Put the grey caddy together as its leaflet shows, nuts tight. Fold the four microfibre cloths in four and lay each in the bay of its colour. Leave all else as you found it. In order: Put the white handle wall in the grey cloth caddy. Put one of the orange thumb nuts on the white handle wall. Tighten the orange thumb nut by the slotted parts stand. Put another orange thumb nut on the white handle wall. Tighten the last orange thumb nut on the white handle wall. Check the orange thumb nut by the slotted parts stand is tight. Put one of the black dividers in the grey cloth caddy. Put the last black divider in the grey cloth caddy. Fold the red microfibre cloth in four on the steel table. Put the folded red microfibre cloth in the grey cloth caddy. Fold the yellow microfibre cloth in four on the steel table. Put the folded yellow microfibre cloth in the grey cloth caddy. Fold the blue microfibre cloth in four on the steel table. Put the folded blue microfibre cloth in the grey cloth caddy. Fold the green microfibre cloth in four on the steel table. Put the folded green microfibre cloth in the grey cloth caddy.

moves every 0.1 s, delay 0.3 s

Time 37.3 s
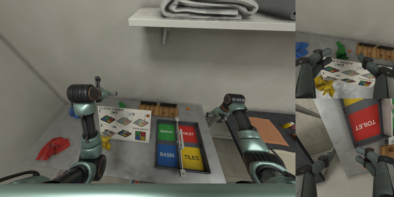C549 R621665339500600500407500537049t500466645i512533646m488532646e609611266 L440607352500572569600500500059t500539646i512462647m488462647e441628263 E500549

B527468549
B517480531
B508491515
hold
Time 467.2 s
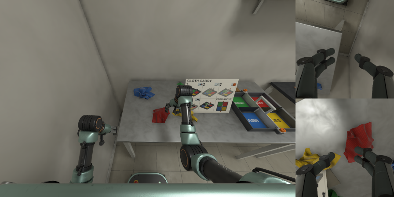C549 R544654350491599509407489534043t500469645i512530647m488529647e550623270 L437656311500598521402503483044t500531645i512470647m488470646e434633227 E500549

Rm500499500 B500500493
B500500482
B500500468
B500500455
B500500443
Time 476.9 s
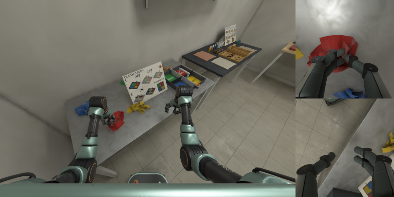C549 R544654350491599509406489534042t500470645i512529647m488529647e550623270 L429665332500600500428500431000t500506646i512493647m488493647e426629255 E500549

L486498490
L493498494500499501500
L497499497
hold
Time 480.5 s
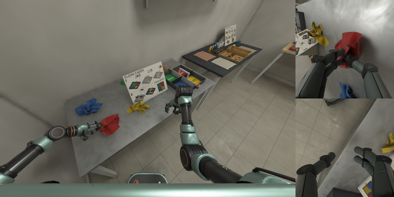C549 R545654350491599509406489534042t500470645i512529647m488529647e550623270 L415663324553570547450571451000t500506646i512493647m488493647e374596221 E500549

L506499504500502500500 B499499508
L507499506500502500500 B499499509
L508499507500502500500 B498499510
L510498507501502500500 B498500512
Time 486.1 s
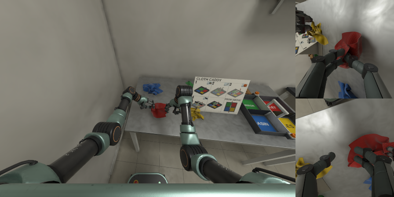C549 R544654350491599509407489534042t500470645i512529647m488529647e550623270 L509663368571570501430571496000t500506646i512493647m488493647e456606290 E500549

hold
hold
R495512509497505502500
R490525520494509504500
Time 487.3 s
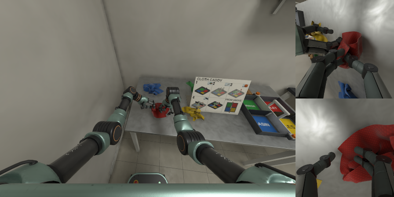C549 R534675362494600498412496547042t500470645i512529647m488529647e546613283 L510663368571570501430571497000t500506646i512493647m488493647e456606290 E500549

R499503499501496500500i500501500m500501500
R496506499502493500500
R494508499502491499500
R494507499502491499500
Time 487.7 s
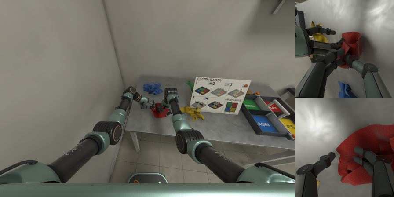C549 R534676362494600499411495546042t500470645i512529647m488529647e545613283 L510663368571571501430571497000t500506646i512493647m488493647e456606290 E500549

R496504499501494500500
hold
hold
hold
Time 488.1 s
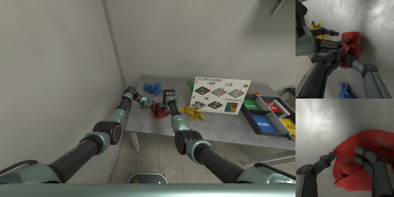C549 R532679362495600501406495535043t500470645i512530647m488529647e544614283 L510663368571570501430571497000t500506646i512493647m488493647e456606290 E500549

R500503500
R499509500
R499512500
R498511499
R499506499
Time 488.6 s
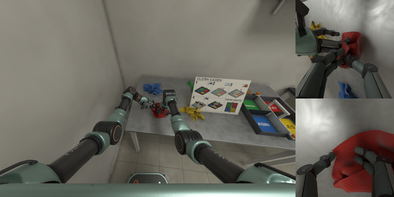C549 R532680363495600501406495535043t500470645i512530647m488529647e544613283 L510663368571570501430571497000t500506646i512493647m488493647e456606290 E500549

hold
hold
Rt500499500
Rt500501500i500498500m500498500
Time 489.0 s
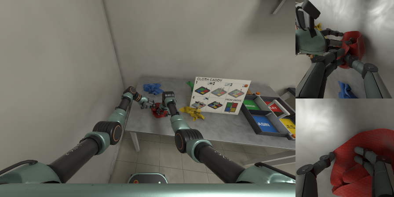C549 R531684363495600501406495535042t500470645i512530647m488529647e545613284 L510663368571570501430571497000t500506646i512493647m488493647e456606290 E500549

Rt500505500i500495500m500495500
hold
Rt500505500i500495500m500495500
Rt500505500i500495500m500495500
Rt500505500i500495500m500495500
Rt500505500i500495500m500495500
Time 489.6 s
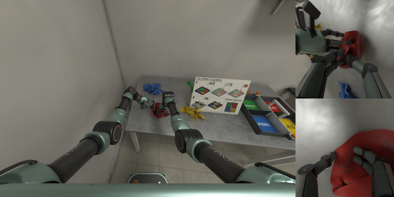C549 R531684363495600501406495535035t500474645i512526647m488526647e545613284 L510663368571570501430571497000t500506646i512493647m488493647e456606290 E500549

Rt500505500i500495500m500495500
Rt500505500i500495500m500495500
Rt500505500i500495500m500495500
Rt500505500i500495500m500495500
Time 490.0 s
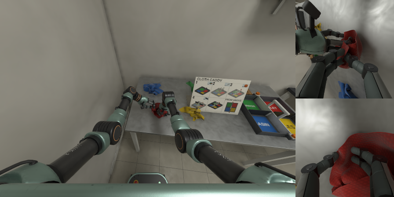C549 R531684363495600501406495535024t500479645i512521647m488521646e545613284 L510663368571570501430571497000t500506646i512493647m488493647e456606290 E500549

Rt500505500i500494500m500495500
Rt500505500i500494500m500495500
Rt500505500i500494500m500495500
Rt500506500i500494500m500495500
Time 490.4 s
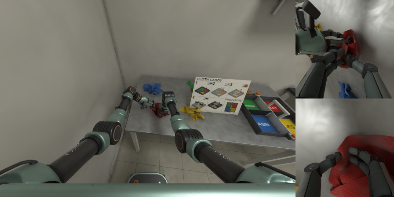C549 R531684363495600501406495535015t500484646i512516647m488517647e545613284 L510663368571570501430571497000t500506646i512493647m488493647e456606290 E500549

Rt500506499i500493499m500495500
Rt500502499i500492499m500494500
Ri500494499m500494500
Ri500497499m500493500
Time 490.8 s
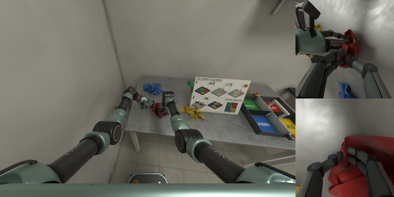C549 R531683363495600501406495535008t500487647i512512648m488513647e545613284 L510663368571570501430571497000t500506646i512493647m488493647e456606291 E500549

Rm500493499
Rm500492499
Rt500505498i500494498m500496498
Rt500508497i500492497m500495497
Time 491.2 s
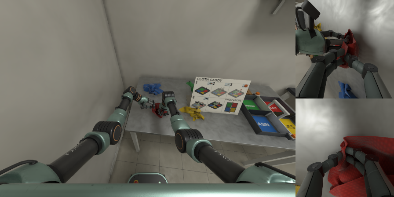C549 R531683363495600501406495535005t500487646i512510648m488509648e545612284 L510663368571570501430571497000t500506646i512493647m488493647e456606291 E500549

Rt500510496i500490496m500494496
hold
Rm500495498
hold
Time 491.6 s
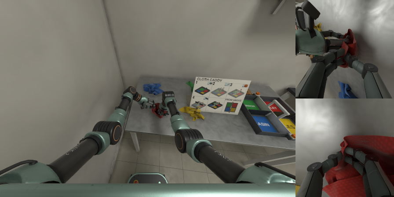C549 R531684363495600501406495535001t500488646i512507647m488506646e545612284 L510663368571570501430571497000t500506646i512493647m488493647e456606291 E500549

hold
Rt500510495i500491496m500493497
Rt500517492i500486494m500488495
Rt500521489i500483492m500485493
Rm500485493
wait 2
R502494498500502501500 L498494498498497501500
R503487497500504502500 L496490498495495502500
R504482497500505502500 L495487497493494502500
R504481497500505502500 L495487498494493502500
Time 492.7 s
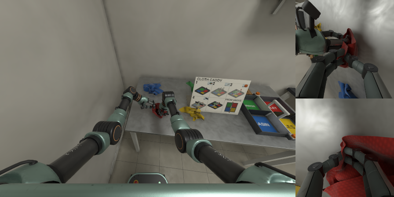C549 R531683363494600501407494536000t500490645i512507647m488505646e545613284 L510663368571571501429571495000t500506646i512493647m488493647e456606290 E500549

R504480498500505503500 L494487497494493502500
R504480498500506503500 L494488497493493502500
R505478497499509505500 L493485497492491501500
R506475496499513507500 L491482496490489500500
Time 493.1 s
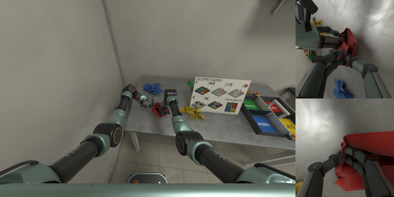C549 R533677362491600502409492542000t500490645i512507647m488505646e545614282 L508659368569573501428568483000t500506646i512493647m488493647e456608289 E500549

R507473495499516508500 L490481495490488500500
R507473495499517508500 L490481495490487500500
R506472495499517509500 L489481494490487499500
R507473495499517509500 L489481495490487499500
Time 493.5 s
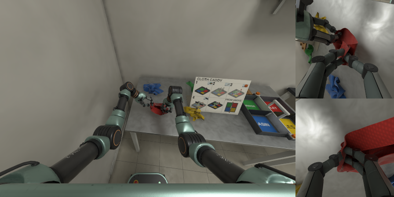C549 R535666361483598503419484557000t500490645i512507647m488505646e549617280 L504652367568574501432563463000t500506646i512493647m488493647e455610286 E500549

R507473495499517509500 L489481495489487499500
R507473495499517509500i500483492 L490480495489487499500
R508473495498517508500 L489480495490487499500
R508473495498517508500m500484492 L489481495490487500500
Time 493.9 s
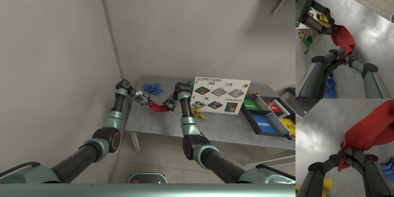C549 R537655360472596508438476575000t500491645i512506647m488506646e555619278 L500644365568573503441557442000t500506646i512493647m488493647e454613284 E500549

R506476494498515508500 L490483495490488499500
R504478493497513509500i500484492 L492483494490489499500
R501478493496512509500 L494484493491490498500
R500478493495513509500 L495483493491490498500
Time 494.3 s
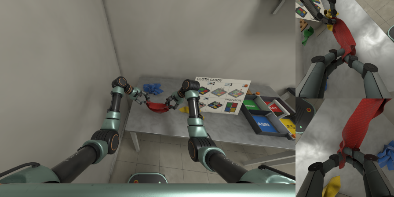C549 R539646359464592513457472586000t500491645i512506647m488506647e559620277 L497638364568573505453549427000t500506646i512493647m488493648e453614283 E500549

R500479493495512509500 L495484493491490498500
R501478493496512509500 L495483494491490497500
R501478492496512509500 L495484493490490497500
R501478492496513509500 L495484493490490498500
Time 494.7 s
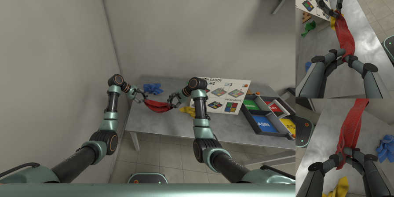C549 R540636356454588515480473594000t500491645i512506647m488505646e567620276 L494631361569572506468538413000t500506646i512493647m488493648e451615282 E500549

R500478492495513509500 L495484493491490498500
R501478493496512508500 L494484493491489498500
R501478493496512508500 L494484493491489498500
R500480493496511508500 L494485494491491498500
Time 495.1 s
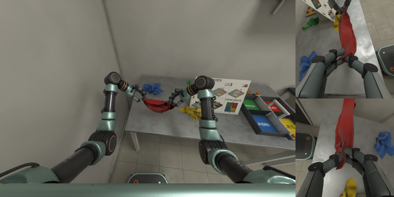C549 R540628353447583518497477597000t500491645i512506647m488505646e571620274 L492625359570571506480528406000t500506646i512493647m488493648e450615282 E500549

R500486495497508506500 L496490496494494499500
L497496498
R501499499
hold
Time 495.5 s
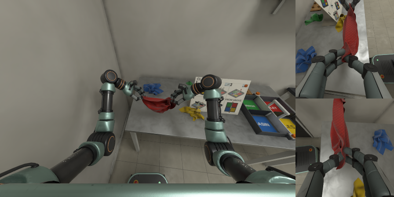C549 R539620351441577523516484597000t500491645i512506647m488506647e577620273 L490619357572569508495516401000t500506646i512493647m488493648e448615282 E500549

hold
hold
hold
hold
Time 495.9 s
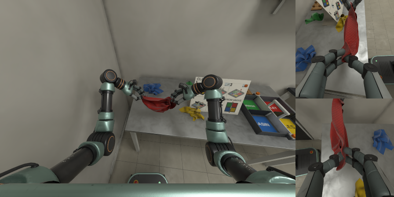C549 R539619351440577523517484597000t500491645i512506647m488506647e578620272 L490619357572569507495515401000t500506646i512493647m488493648e448615282 E500549

hold
R501512497500500498500 L499512497
R501526495 L499526495501500501500
R500540493500500497500 L499540492500500502500
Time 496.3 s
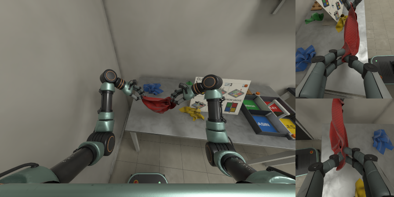C549 R539619351440577523517484597000t500491645i512506647m488506647e578620272 L490619357572569507495515401000t500506646i512493647m488493648e448616282 E500549

R500546493500500497500 L499545492501500503500
R500550492500500497500 L499549491501500503500
R500549493500500496500 L499550493501500503500
R501549501500500496500 L500549500501500503500
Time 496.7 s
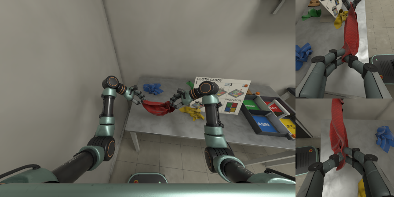C549 R539634349443579523517484597000t500491645i512506647m488506646e576624265 L491633355570571508495515401000t500506646i512493647m488493648e449620276 E500549

R501545511501500496500 L501545510501500504500
R502543521500500495500 L502543520501500505500
R503540527500500495500 L503540527501500506500
R503538529500500495500 L504538529501499506500
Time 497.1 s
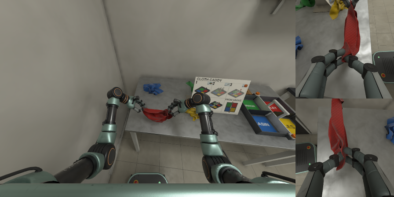C549 R539653350446581523516484597000t500491645i512506647m488506646e572627260 L491653355568573508495516401000t500506646i512493647m488493648e449622272 E500549

R503536527500500495500 L504535528502499506500
R503530523 L503531524502500505500
R503524519501500496500 L502525519502500504500
R501515511 L500514511501500503500
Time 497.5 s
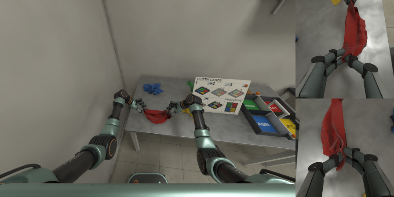C549 R540669361450584522516484598000t500491645i512506647m488505646e567624268 L493669366562578509495515401000t500506646i512493647m488493648e450615281 E500549

hold
hold
R501499498 L499499498501500501500
hold
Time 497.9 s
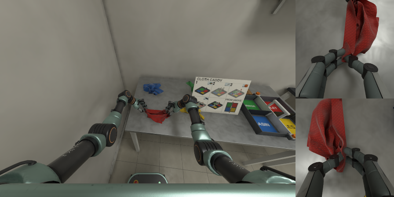C549 R541676366452585522515483597000t500491645i512506647m488505646e566621273 L493676372559580509494516401000t500506646i512493647m488493648e450608289 E500549

hold
R500503500 L500501500
R499506501 L500503500
R498509501 L501503500501500501500
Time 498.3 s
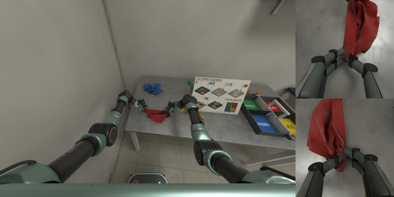C549 R541676366452585522515483597000t500491645i512506647m488505646e566621274 L493676372559580510494516402000t500506646i512493647m488493648e451608289 E500549

R498508501500501500500 L501503500
R499506501 L501502500
hold
hold
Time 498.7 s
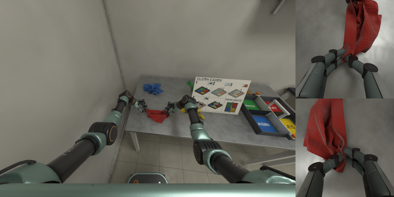C549 R540679367453585522516483597000t500491645i512506647m488505646e565621274 L494678372558581510494517402000t500506646i512493647m488493648e451607290 E500549

R499499498
hold
hold
hold
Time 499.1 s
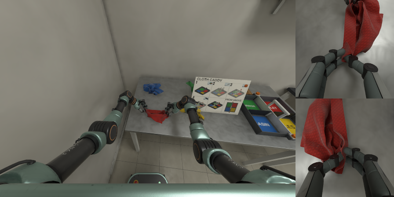C549 R540680368453585523516483597000t500491645i512506647m488505646e565621275 L494678373558581510494517402000t500506646i512493647m488493648e451606291 E500549

hold
L498498498
R500499499
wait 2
Rt500518491i500485493m500486493
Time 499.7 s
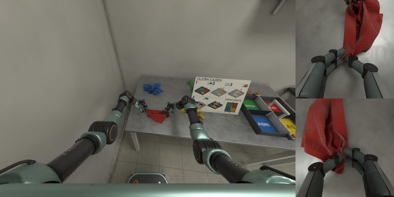C549 R540680367453585523516483597000t500491645i512506647m488505646e565621275 L494678373558581510494517402000t500506646i512493647m488493648e451607291 E500549

Rt500508495i500495496m500496496
Rt500494499i500508499m500509499
Rt500487501i500514500m500515500
Rt500486502i500515501m500515501
Rm500510501
Rt500496500i500504500
Rt500499500m500501500
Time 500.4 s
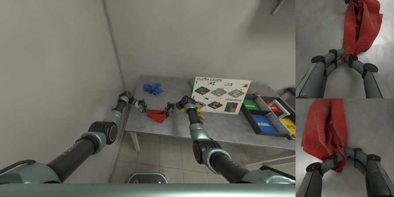C549 R540680367453585523516483597008t500487644i512511646m488512645e565621275 L494678373558581510494517402000t500506646i512493647m488493648e451607291 E500549

hold
hold
hold
hold
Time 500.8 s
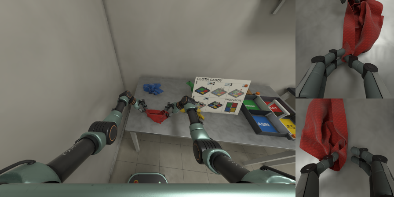C549 R540680367453585523516483597027t500477645i512521647m488521646e565621275 L494678373558581510494517402000t500506646i512493647m488493648e451607291 E500549

hold
R499498500
hold
R499499499
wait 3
R504487497499500495500
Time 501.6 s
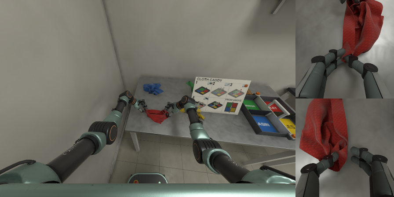C549 R540680368453585523516483597027t500477645i512521647m488521646e565621275 L494678373558581510494517402000t500506646i512493647m488493648e451607291 E500549

R508476495498500490500
R511477495498500488500
R512489495498501488500
R514494496498501488500
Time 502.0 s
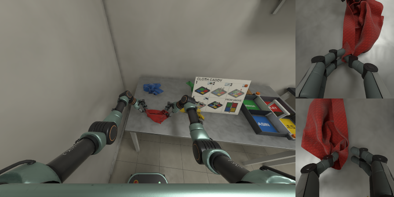C549 R542675367459588522515483597027t500477645i512521647m488521646e564621274 L494678373558581510494517402000t500506646i512493647m488493648e451607290 E500549

R513495497499501489500
R508496498499501493500
R503498498
R500499498500500499500
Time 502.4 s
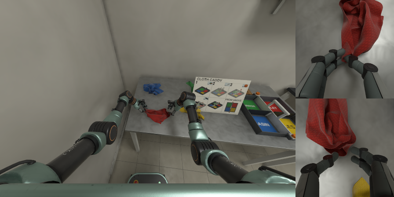C549 R548672365474594520513483598027t500477645i512521647m488521646e562621274 L494678373558581510494517402000t500506646i512493647m488493648e451607291 E500549

hold
hold
hold
hold
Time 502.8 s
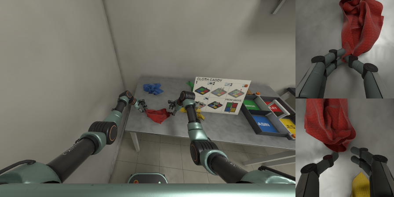C549 R549672365477595520513483598027t500477645i512521647m488521646e562622274 L494678373558581510494517402000t500506646i512493647m488493648e451607291 E500549

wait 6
R500499500i500499500
R499502501499499502500t500504500i500495500m500495500
R498505502498499504500
R498509503496499505500t500504500i500495500m500495500
R498511503496499506500t500501500i500499500m500499500
R496514503496499505500t500506498i500495498m500496498
R495516502498499503500t500502500i500499500m500498500
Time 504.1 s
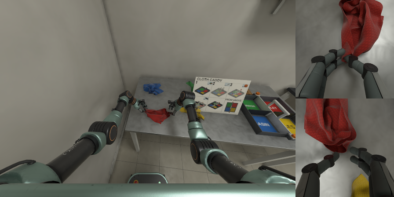C549 R548674366473595517513486598020t500481645i512517647m488518647e563620277 L494678373558581510494517402000t500506646i512493647m488493648e451607291 E500549

R494514501t500506498i500495499m500495499
R495512499500500501500t500512495i500490497m500490497
R497506499t500498501i500501501m500501501
Rt500496502
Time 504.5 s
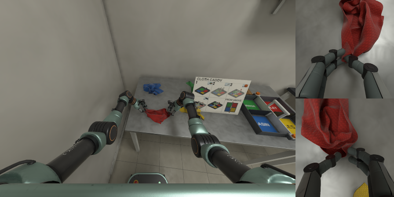C549 R547679367468594512512491599013t500484644i512514646m488515646e563617280 L494678373558581510494517402000t500506646i512493647m488493648e451607290 E500549

R500499499
hold
Rt500499501
hold
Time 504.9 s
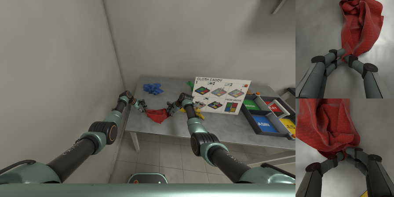C549 R545683367467593512512491599011t500486644i512513646m488514646e563616281 L494678373558581510494517402000t500506646i512493647m488493648e451607290 E500549

hold
hold
hold
Rt500503500i500497500m500497500
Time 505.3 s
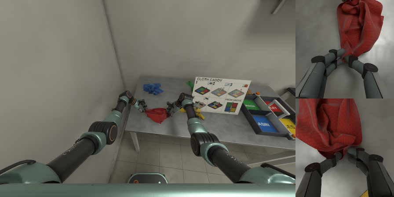C549 R545683367467593512512491599013t500484645i512514647m488515647e563617281 L494678373558581510494517402000t500506646i512493647m488493648e451607291 E500549

Rt500505500i500494500m500495500
Rt500505500m500494500
Rt500505500i500494500m500494500
Rt500505500i500494500m500494500
Rt500505500i500494500m500494500
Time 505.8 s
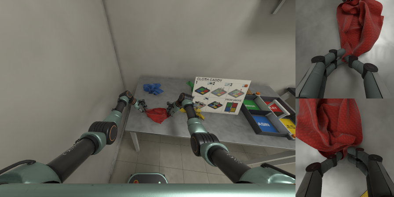C549 R545683367467593512512491599009t500487646i512512647m488513647e563617281 L494678373558581510494517402000t500506646i512493647m488493648e451607291 E500549

Rt500505500i500494500m500494500
Rt500506499i500494499m500494499
Rt500505499i500496499m500496499
R499500499t500507497i500494497m500494497
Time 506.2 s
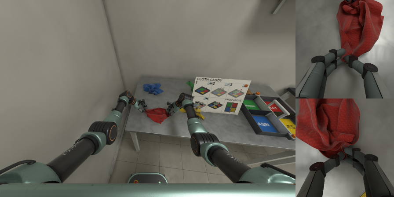C549 R545683367467593512512491599000t500492646i512506648m488506647e563616281 L494678373558581510494517402000t500506646i512493647m488493648e451607291 E500549

Rt500510495i500491496m500491496
Rt500511495i500490496
hold
Ri500491496
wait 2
Rt500512494i500490495m500490495
Rt500518490i500485492m500485493
Rt500523487i500481490m500481491
Rm500482491
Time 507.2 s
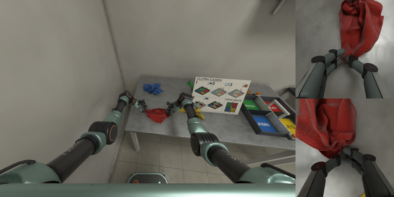C549 R545683368467594512512491599000t500493646i512504648m488505647e563616281 L494678373558581510494517402000t500506646i512493647m488493648e451607291 E500549

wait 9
Rt500520489i500483491m500485492
Rt500514493i500488494m500489495
Rt500510495i500491496m500492497
R500496498 L500497498
R500492498 L499495498
R501488498501500501500 L499492497
R501484497 L499490496499500499500
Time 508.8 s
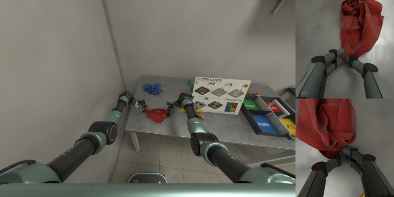C549 R545683368467593512512491599000t500495646i512503647m488502647e563617281 L494678373558581510494517402000t500506646i512493647m488493648e451607290 E500549

R501483496501500501500 L500489496
R500483497501500501500 L500489497
R500486497501500501500 L500490497500500499500
R500488498 L500492498
